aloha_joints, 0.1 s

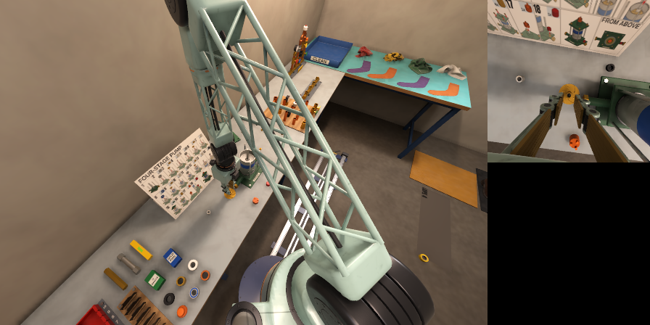R joints -29 57 131 0 -8 -25, 508 270 874, 0 0 -100, 82 -58 0, 29. Torso joints 343. Base. Head -2 55. Camera 53 207 1761, 58 -2 -82, -4 -100 0
[-0.514, 0.999, 2.281, -0.004, -0.135, -0.438, 0.17, 0.343, 0.000, 0.000, 0.000, -0.038, 0.955]

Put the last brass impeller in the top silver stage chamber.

[-0.512, 1.005, 2.281, -0.011, -0.146, -0.433, 0.17, 0.343, 0.000, 0.000, 0.000, -0.037, 0.955]
